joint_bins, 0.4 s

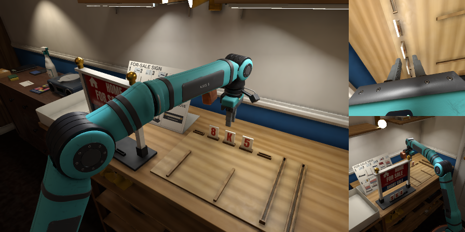R joints 10 23 67 0 89 -106, 879 -145 135, 1 0 -100, -99 -10 -1, 30. Base. Camera 202 -448 600, 64 57 -52, 65 -76 -4

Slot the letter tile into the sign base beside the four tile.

128 130 132 127 124 129 69 128 128 128
